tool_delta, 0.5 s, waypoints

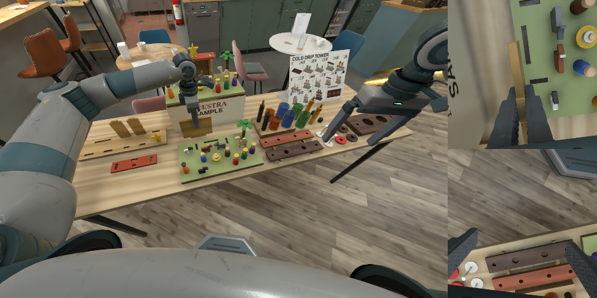R 396 359 309, 0 100 0, -99 0 11, 128. L -132 492 519, 0 100 0, 27 0 -96, 10. Base. Camera 639, 0 80 60, 100 0 0

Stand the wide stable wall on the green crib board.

R500499500500500500500 L562519526501501500490 B500500500
